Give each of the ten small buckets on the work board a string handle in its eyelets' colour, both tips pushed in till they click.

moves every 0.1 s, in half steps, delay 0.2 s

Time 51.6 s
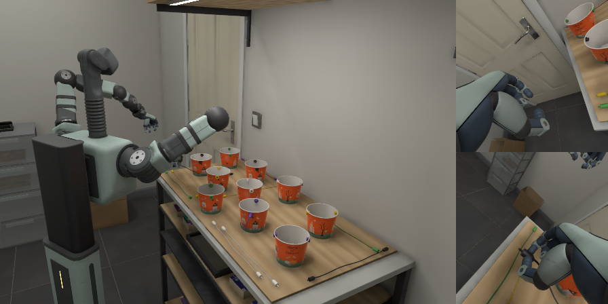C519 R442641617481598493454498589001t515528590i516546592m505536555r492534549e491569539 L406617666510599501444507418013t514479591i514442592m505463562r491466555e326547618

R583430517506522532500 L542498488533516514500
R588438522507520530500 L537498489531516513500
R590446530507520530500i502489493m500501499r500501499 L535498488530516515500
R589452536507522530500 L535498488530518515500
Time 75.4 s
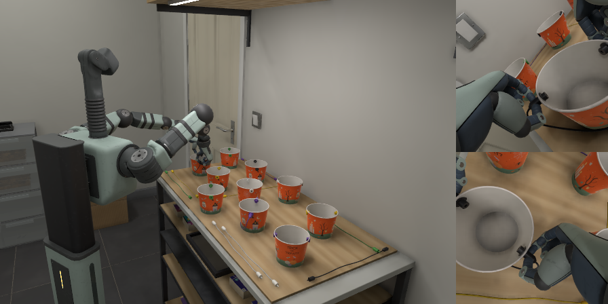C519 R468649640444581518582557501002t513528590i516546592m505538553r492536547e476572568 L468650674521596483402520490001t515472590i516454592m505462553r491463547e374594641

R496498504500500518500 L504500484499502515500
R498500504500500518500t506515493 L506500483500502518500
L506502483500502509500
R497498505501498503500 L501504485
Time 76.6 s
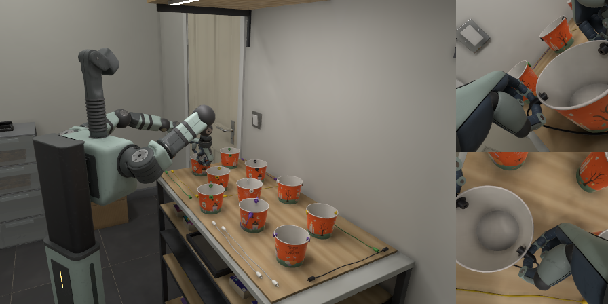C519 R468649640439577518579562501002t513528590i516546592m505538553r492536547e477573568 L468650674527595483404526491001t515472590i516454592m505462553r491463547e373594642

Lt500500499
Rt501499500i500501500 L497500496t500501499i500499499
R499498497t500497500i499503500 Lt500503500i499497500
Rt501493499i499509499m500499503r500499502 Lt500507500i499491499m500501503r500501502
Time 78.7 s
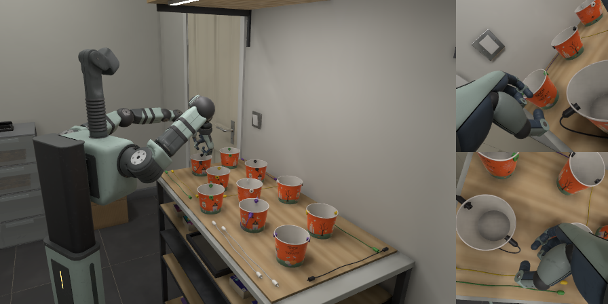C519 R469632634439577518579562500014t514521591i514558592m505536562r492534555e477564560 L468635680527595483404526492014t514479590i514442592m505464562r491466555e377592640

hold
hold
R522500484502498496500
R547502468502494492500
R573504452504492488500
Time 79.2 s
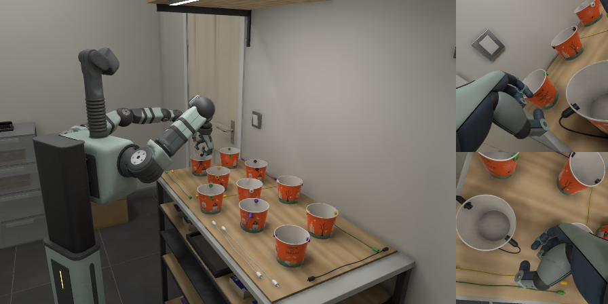C519 R469632634439577518579562500014t514521591i514558592m505536562r492534555e477564560 L468635680527595483404526492014t514479590i514442592m505464562r491466555e376592640

R587504443505490487500
R594506438503490486500
R592506437503490486500
R591506438504490484500
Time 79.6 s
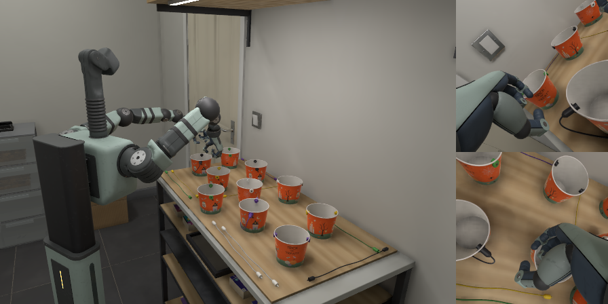C519 R480633627443581517582557505014t514521591i514558592m505536562r492534555e483563551 L468635680527595483404526492014t514479590i514442592m505464562r491466555e376592640

R592506441504488484500e530516450
R593506439503488486500
R593508439503490486500
R592506441504490484500
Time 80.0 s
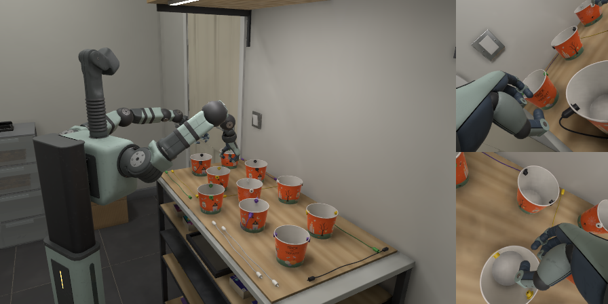C519 R501634614451586515587547513014t514521591i514558592m505536562r492534555e489565538 L468635680527595483404526492014t514479590i514442592m505464562r491466555e376592640

R590506440504490484500
R590506440504490484500
R591506438504490484500
R590506440503490486500
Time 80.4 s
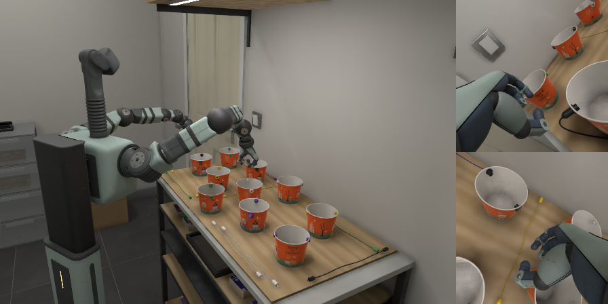C519 R524636600460591514591536522014t514521591i514558592m505536562r492534555e493568527 L468635680527595483404526492014t514479590i514442592m505464562r491466555e376592640

R592506441503490486500
R590506440504488484500
R591504438504488484500
R591506438504490484500
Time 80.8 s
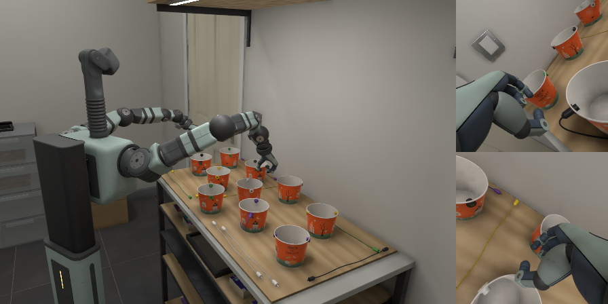C519 R544638588469594513592526529014t514521591i514558592m505536562r492534555e496572520 L468635679527595483404526492014t514479590i514442592m505464562r491466555e376592640

R590506440504490484500
R590506440504490484500
R590506440503490486500
R590506442503490486500
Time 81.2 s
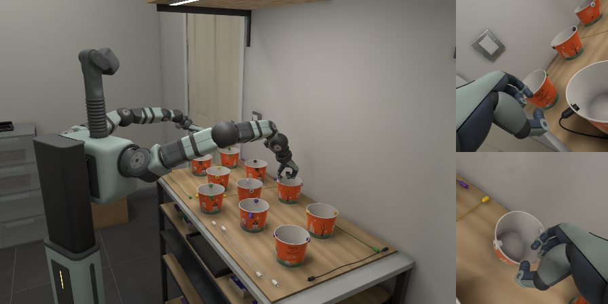C519 R565640575479597514592515537014t514521591i514558592m505536562r492534555e498577516 L468635679527595483404526492014t514479590i514442592m505464562r491466555e376592640

R586506445504490484500
R571504453505492487500
R552502463503494490500
R526498479
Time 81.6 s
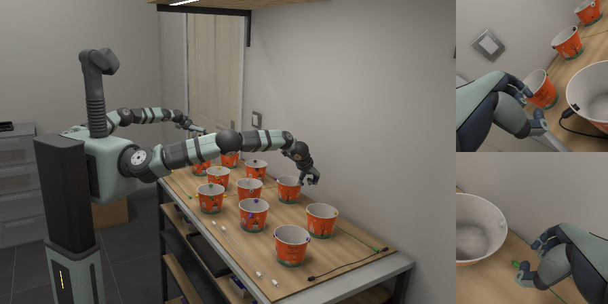C519 R585642563488598515589505544014t514521591i514558592m505536562r492534555e502586521 L468635680527595483404526492014t514479590i514442592m505464562r491466555e376592640

R505496494
R496496500501500498500
hold
R493498496
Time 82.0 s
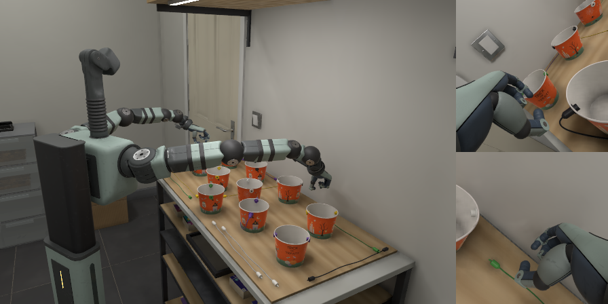C519 R593643558491598515588501547014t514521591i514558592m505536562r492534555e503595527 L468635680527595483404526492014t514479590i514442592m505464562r491466555e376592640

hold
hold
hold
hold
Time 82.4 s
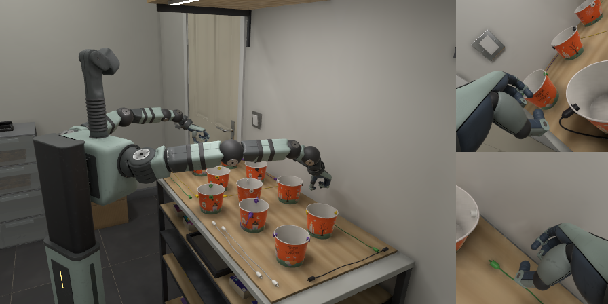C519 R593643558492598516588500547014t514521591i514558592m505536562r492534555e503595527 L468635680527595483404526492014t514479590i514442592m505464562r491466555e376592640

R491496500
R488496501
R489496499
hold
hold
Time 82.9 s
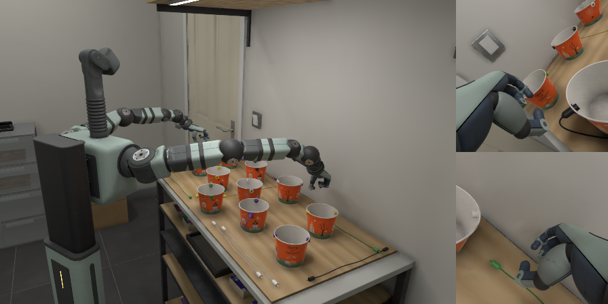C519 R592643558492598516588500547014t514521591i514558592m505536562r492534555e503594526 L468635680527595483404526492014t514479590i514442592m505464562r491466555e376592640

R489518508
R483542516
R481566520
R483578516
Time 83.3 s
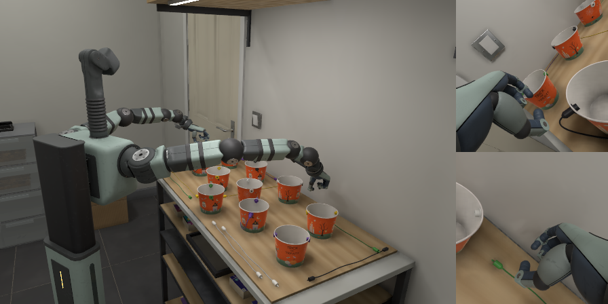C519 R592645559492598515588500547014t514521591i514558592m505536562r492534555e503593525 L468635680527595483404526492014t514479590i514442592m505464562r491466555e376592640

R488578510
R492566503
R494550499
R495534497
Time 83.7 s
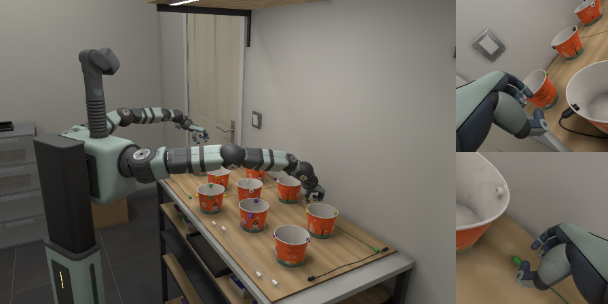C519 R590661562491598515588500547014t514521591i514558592m505536562r492534555e504598523 L468635680527595483404526492014t514479590i514442592m505464562r491466555e376592640

R494516499
hold
hold
hold
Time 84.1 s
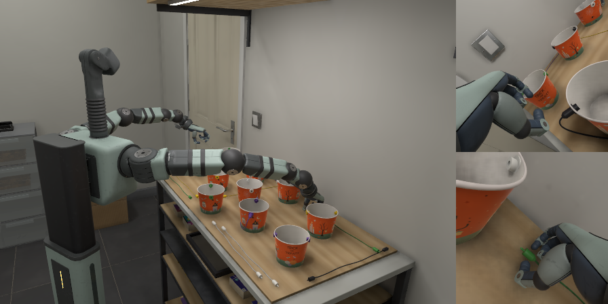C519 R590668562492598516588500547014t514521591i514558592m505536562r492534555e504603524 L468635680527595483404526492014t514479590i514442592m505464562r491466555e376592640

hold
R496496498
hold
R496496500
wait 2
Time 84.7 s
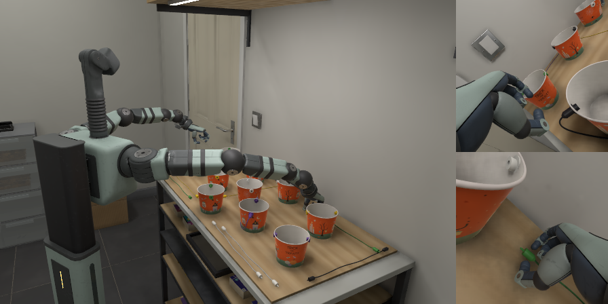C519 R590668562492598516588500547014t514521591i514558592m505536562r492534555e504603524 L468635680527595483404526492014t514479590i514442592m505464562r491466555e376592640

hold
Rt500503500i500496500
Rt500505500i500495500
Ri500495500
Ri500495500
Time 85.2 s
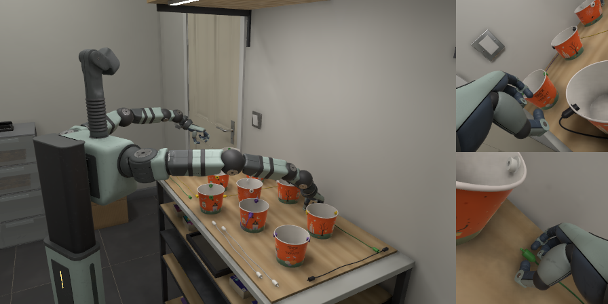C519 R590668562492598516588500547012t514522591i514556592m505536562r492534555e504603524 L468635680527595483404526492014t514479590i514442592m505464562r491466555e376592640

Rt500502500i500495500
Ri501495500
Rt500502500i501495500
Rt500503500i501495500
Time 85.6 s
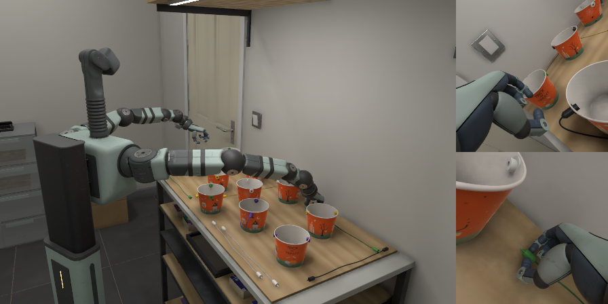C519 R590668562492598516588500547005t514526591i515550592m505536562r492534555e504603524 L468635680527595483404526492014t514479590i514442592m505464562r491466555e376592640

Rt500499499i500499499
Rt501503498i501496497m500500499r500500499
Rt501508495i501492494m500500497r500500497
Rt502511495i502490494
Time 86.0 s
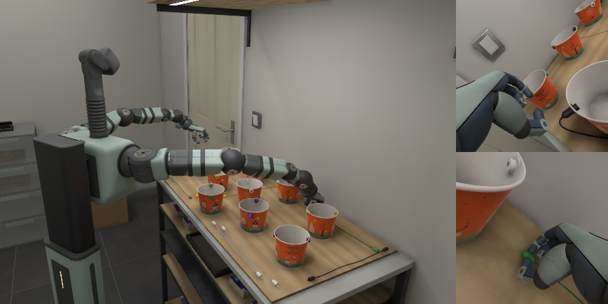C519 R590668562492598516588500547003t514526591i516547592m505536562r492534555e504603524 L468635680527595483404526492014t514479590i514442592m505464562r491466555e376592640

R495490497t501510495m500500497
R495478497t501511495i502489494m500500497r500500498
R494458499r500500498
R494434499m500500497r500500498
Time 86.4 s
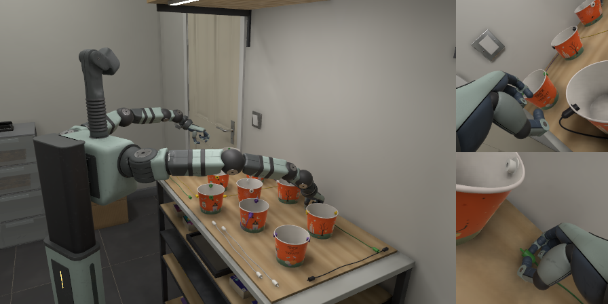C519 R590667562492598516588500547001t515528590i516547591m505537559r492534552e504603524 L468635680527595483404526492014t514479590i514442592m505464562r491466555e376592640

R496410500r500500498
R496394500498502499500e494460517
R486388502504500502500m500500498r500501498
R471388508513498509500
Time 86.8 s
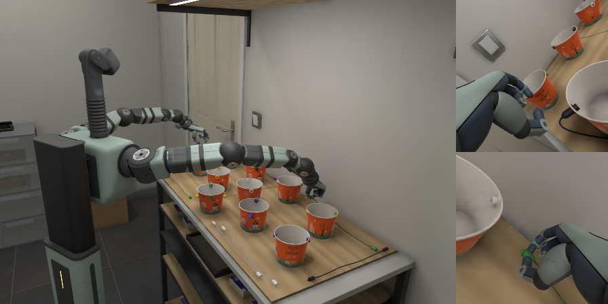C519 R590655562492598516588500547001t515528590i517546592m505537556r492534550e504596523 L468635680527595483404526492014t514479590i514442592m505464562r491466555e376592640

R456394512521498515500
R443402516523498516500m500501499r500501499
R432408520523498516500
R427412524523498516500
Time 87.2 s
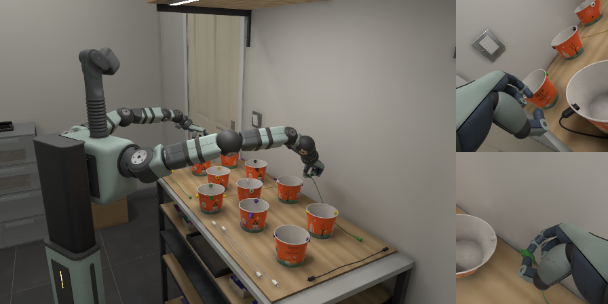C519 R584630565485595526588501548001t515528590i517546592m506537554r492535548e501585522 L468635680527595483404526492014t514479590i514442592m505464562r491466555e376592640

R440432521519498512500
R468466511
R490490502
L498500499e517516493
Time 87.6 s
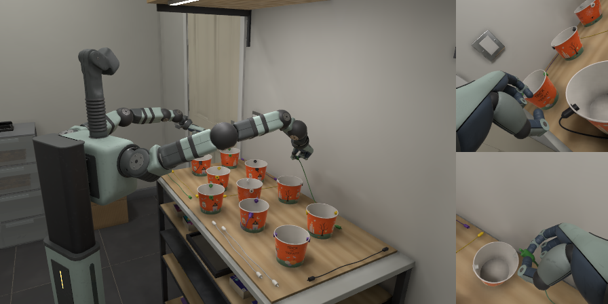C519 R572615569476589538587502549002t515528590i517546592m505538553r492536547e497576512 L468635679527595483404526492014t514479590i514442592m505464562r491466555e376592640

Le519518489
R479480505507500504500 L493496487506500501500e495482502
R450448515515498510500 L494490477514500498500e470484514
R426424523522498513500 L491482460525502499500e457480519
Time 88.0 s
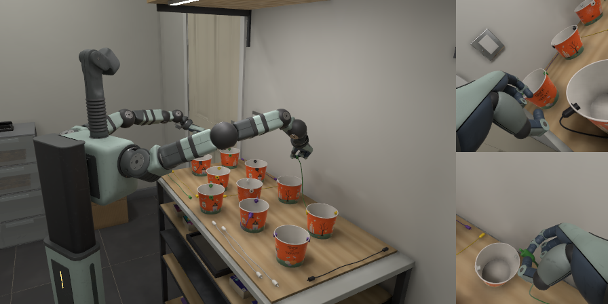C519 R571614570475589539587503549002t515528590i517546592m505538553r492536547e497576511 L468635680527595483404526492013t514479590i514442592m505464562r491466555e378593639

R421416528524498514500 L482484442534506504500
R421418532523498516500 L484478438541508503500
R424418536523496516500e498502486 L494482445538504499500
R427424542523496516500e507514495 L497484447538504499500
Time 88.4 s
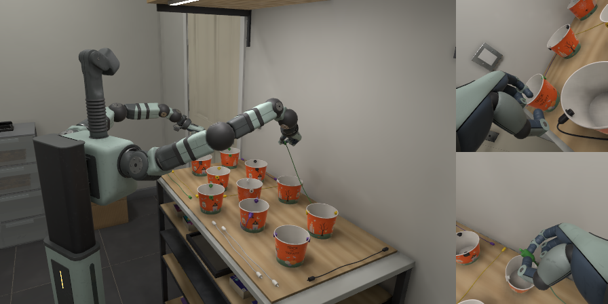C519 R559601575468580551586503551002t515528590i517546592m505538553r492536547e495574503 L468633674527596498404527497013t514479590i514442592m505464562r491466555e368587642

R431430548523498516500e509518500 L497484447538504499500
R428436558523498516500e506514501 L496484446538504499500
R426442568523496516500e506512505 L493484447538504499500
R425448574524496514500 L492482449538504499500
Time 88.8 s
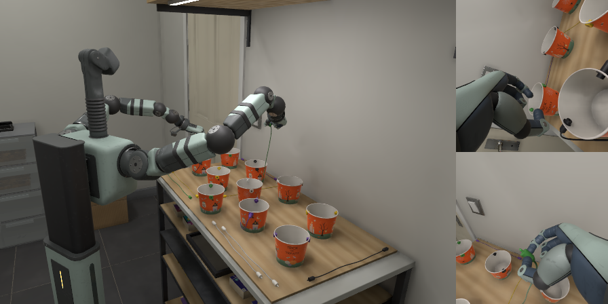C519 R544584584458566562585504553002t515528590i517546592m505538553r492536547e495576501 L467629664528593524404527508013t514479590i514442592m505464562r491466555e362578642

R426458577524498514500 L494484450538502499500
R426462579526498515500 L495486448538502499500
R425462579525498517500 L495484448539504497500
R421462577525496517500t503511495m500500499 L495484448538504499500
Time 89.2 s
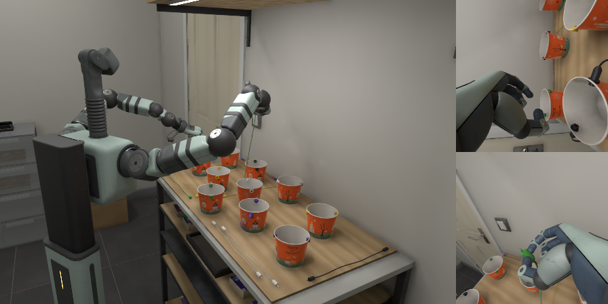C519 R527572602450548572583504556002t515528590i517546592m505538553r492536547e496579501 L467625653529580552404523518013t514479590i514442592m505464562r491466555e362570638

R418460573524496514500 L494486450538504499500
R418458570524498514500 L494486450538504499500e530478466
R418456569525498517500 L494486450538504499500e534480463
R418454566525498517500 L494486450538502499500e539480457
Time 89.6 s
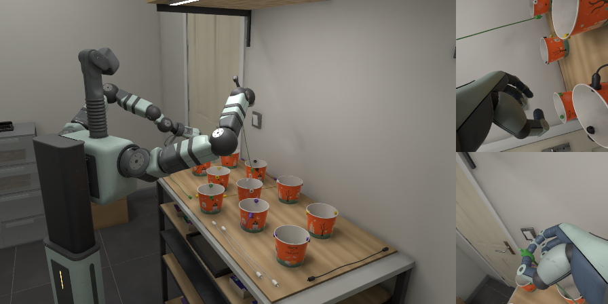C519 R511563618443528577581503558002t516528590i517546592m506538552r492536547e497579505 L466622643532562572405517527013t514479590i514442592m505464562r491466555e366563631

R417452563523498516500 L496486451539502497500
R414452560524498514500 L496488451539504497500
R412450559524498514500 L493488452538504499500
R416452556524498514500 L492488458534502499500e543498454
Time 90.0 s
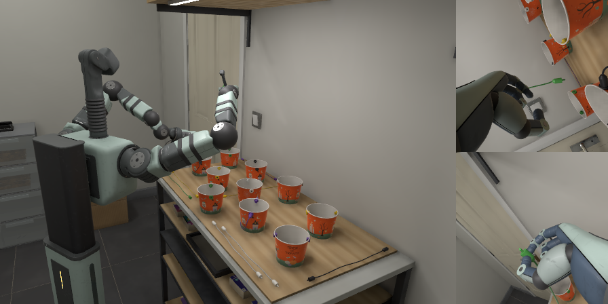C519 R494553632440508580580503560002t516528590i517546592m506538552r492536547e497576512 L466618633534539585406509533013t514479590i514442592m505464562r491466555e373558622

R423454551522498513500 L495490466527502500500e538506470
R436466539517498511500 L497494479518502500500e525508481
R451476527512498508500 L496496489509500500500
R469486513509500504500 L496498496
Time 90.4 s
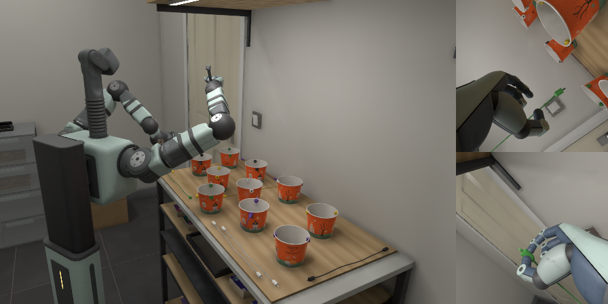C519 R477543643439489578579501562002t516528590i517546592m506538552r492536547e496571523 L465615625536519591407501537013t514479590i514442592m505464562r491466555e381557613

R485490504
hold
hold
R496500498
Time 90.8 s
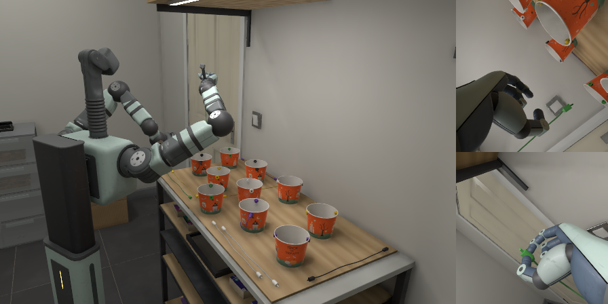C519 R472540646439483577578500562002t516528590i517546592m506538552r492536547e494570528 L465615624536517592407500537013t514479590i514442592m505464562r491466555e383557611

hold
hold
L496500503
hold
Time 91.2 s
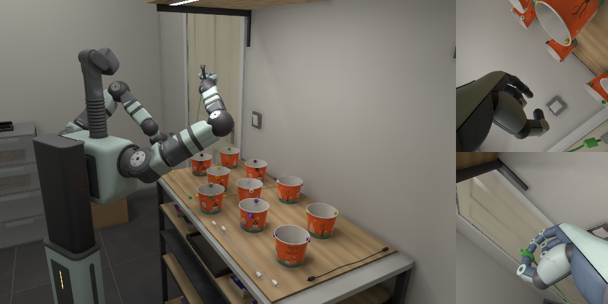C519 R472540646439483577578500562002t516528590i517546592m506538552r492536547e494570528 L465615624536517592407500537013t514479590i514442592m505464562r491466555e383557611

hold
hold
hold
hold
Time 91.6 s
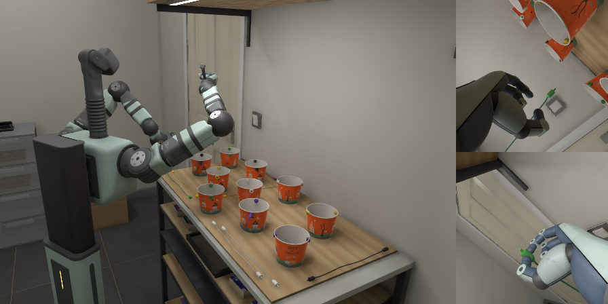C519 R472540646439483577578500562002t516528590i517546592m506538552r492536547e494570528 L465616625536517592407500537013t514479590i514442592m505464562r491466555e383557611

hold
hold
hold
hold
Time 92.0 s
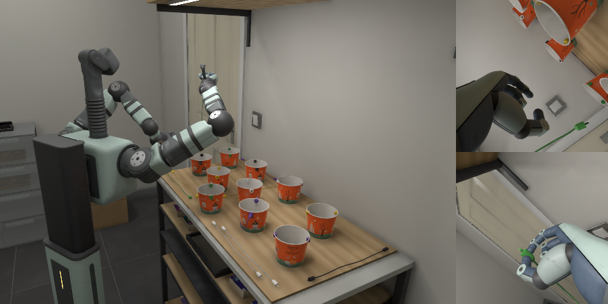C519 R472540646439483577578500562002t516528590i517546592m506538552r492536547e494570528 L465616625536517592407500537013t514479590i514442592m505464562r491466555e383557611

hold
hold
hold
hold
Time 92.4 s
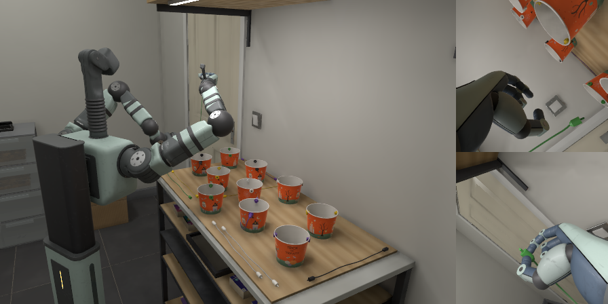C519 R472540646439483577578500562002t516528590i517546592m506538552r492536547e494570528 L465616625536517592407500537013t514479590i514442592m505464562r491466555e383557611

hold
hold
hold
hold
